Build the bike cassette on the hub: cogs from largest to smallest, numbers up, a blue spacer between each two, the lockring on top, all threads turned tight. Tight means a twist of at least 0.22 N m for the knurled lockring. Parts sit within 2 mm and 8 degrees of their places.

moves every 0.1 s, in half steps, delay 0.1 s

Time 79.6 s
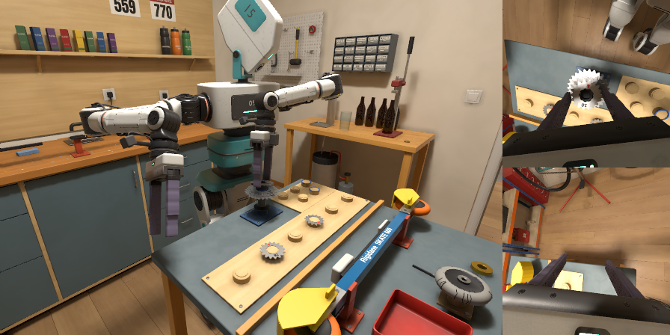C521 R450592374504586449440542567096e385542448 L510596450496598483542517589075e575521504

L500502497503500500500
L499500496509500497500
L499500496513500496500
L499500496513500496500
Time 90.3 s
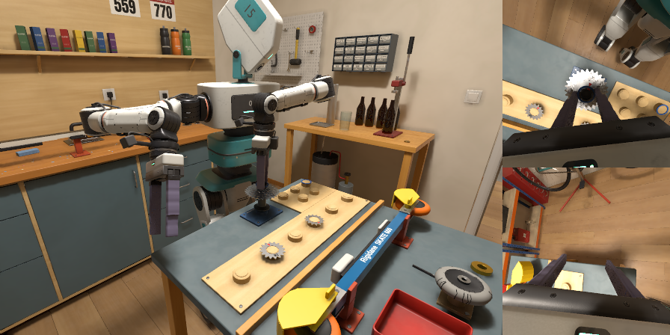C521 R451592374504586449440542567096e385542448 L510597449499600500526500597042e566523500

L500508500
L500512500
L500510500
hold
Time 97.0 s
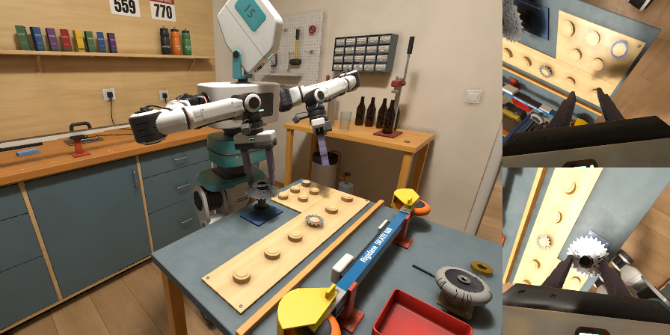C521 R510596450515599494409516538067e431541425 L573593482515590458530536588052e614519564

R504500499504500510500
R504500499506500511500
R506502500507500510500
R503502500506500509500
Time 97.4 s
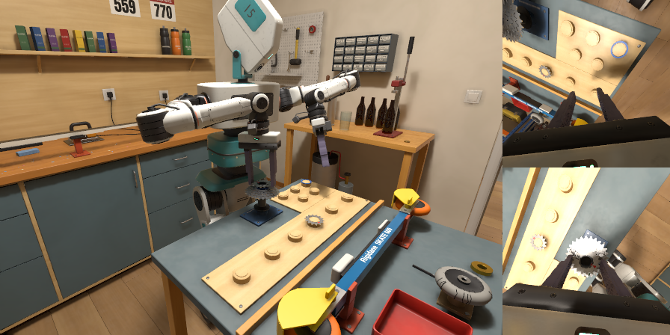C521 R511596450506600497408507538067e437541425 L573593482515590458530536588052e614519564

R503502500504500507500
R501502501501500504500
R500502503501500504500
R500504503
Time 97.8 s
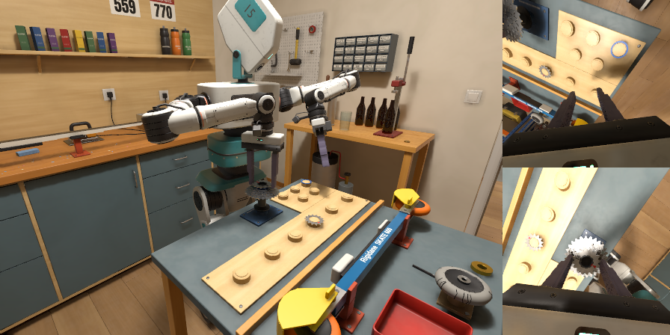C521 R511596450501600500407501538067e440541425 L573593482515590458530536588052e614519564

hold
hold
hold
R501506501
R501510501
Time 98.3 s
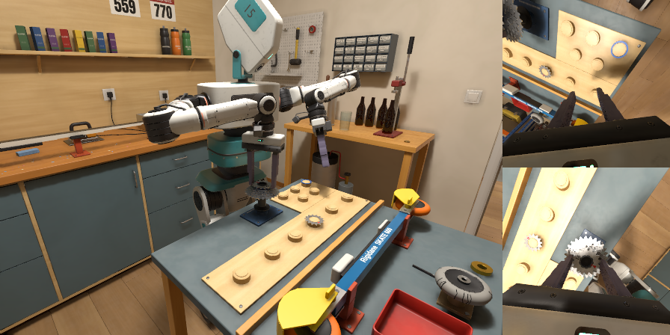C521 R511597450500600500407500538067e441541425 L573593482515590458530536588052e614519564

R500508503
hold
hold
R500500503500500500510 L500500500500500500504
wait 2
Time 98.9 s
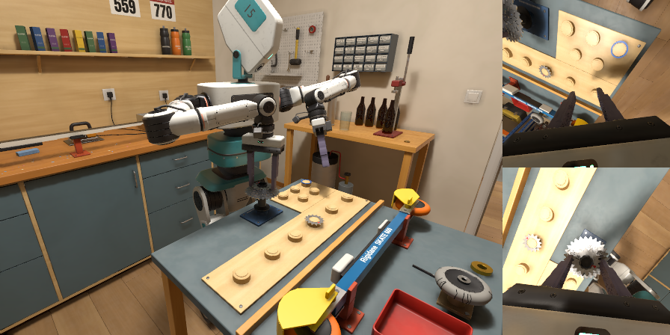C521 R511598450500600500407500538067e440541425 L573593482515590458530536588052e614519564

hold
hold
R500500500
R499494499 L494504511
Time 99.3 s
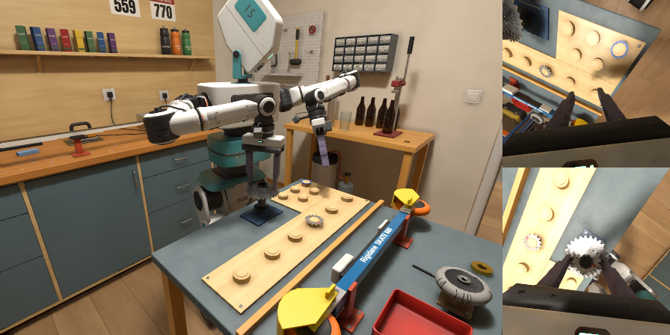C521 R511598450500600500407500538077e441541425 L573593482515590458530536588056e614519564

R497480497 L483510531
R485466482493506490500 L471526554513498504500e500498500
R465456456480512477500 L460548573534498514500e497496483
R447458435468518467500 L454564576547498519500e497504463
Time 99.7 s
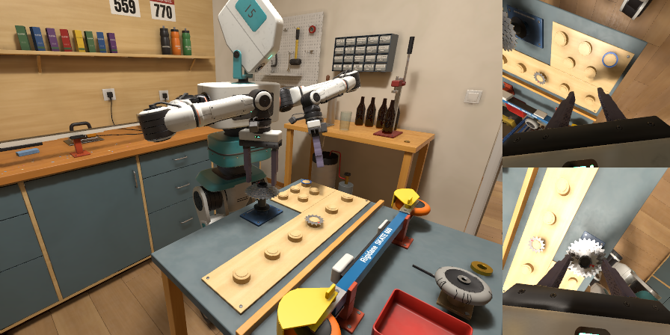C521 R508593447505600496409507540077e437539425 L568597491513593465529530591056e614519564

R438462423458522460500 L459576569549498519500e497518449
R431464416461526469500 L471576554542498514500e499528448
R426466410475532483500 L483566531527500510500e500528463
R421470406489536494500 L491552514513500504500
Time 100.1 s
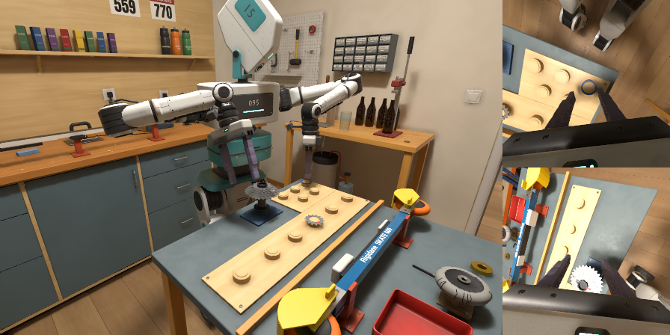C521 R494584430526590466423540549077e409538431 L561613504501600497525503597056e614522555

R419474403496536499500 L497534506
R419476403499536499500 L500518500
R417480405499538499500
R417482405496536499500
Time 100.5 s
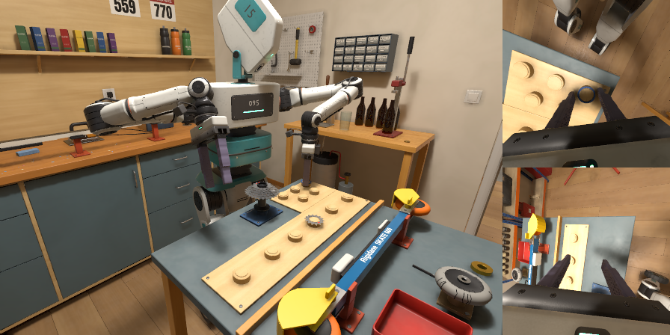C521 R476579409517589457440544567077e393539441 L560619505500600500526500597056e614526551

R417484405494534500500 L500500500
R420488408493530501500
R426492410494526500500
R438494426496518499500
